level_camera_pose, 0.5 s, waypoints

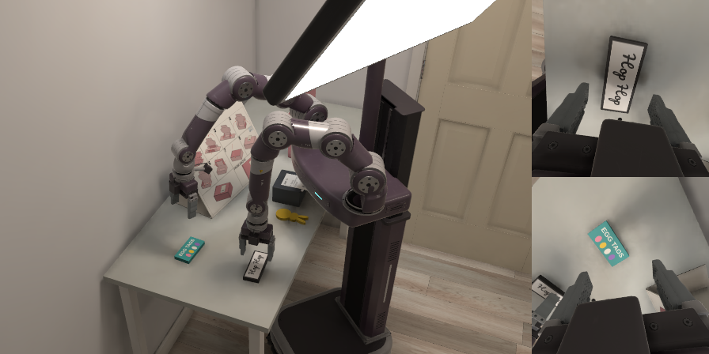R -273 1277 1501, -8 100 -4, -67 -2 74, 86. L -25 1394 1402, -1 100 0, -96 -1 28, 85. Base. Camera 1461, 0 61 79, 100 0 0
R432819625492600496433498574086 L494849601499600500404499528085 B500500500

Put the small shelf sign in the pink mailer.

R436849619500600500410500543086 L494849600499600500404499528085
